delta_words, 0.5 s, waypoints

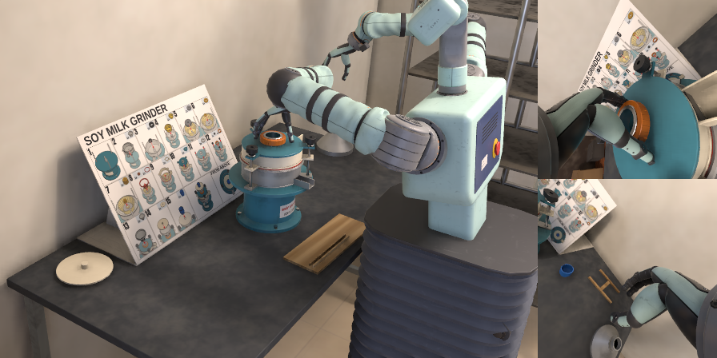R 247 638 1966, 0 100 0, -93 0 38, 39, tips 12 13 104, 20 65 105, 5 65 106. L 49 721 1643, -7 97 -23, 99 4 -13, 81, tips 13 10 103, 20 -89 104, 5 -89 105. Base. Camera 978, 2 46 89, 100 -5 0

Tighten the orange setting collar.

R right 0 open 1t500500500i499500500 L left 3 up 5 near 3 tipaway 12 tipright 4 close 1t500500500i500500500m501500500 B500500500
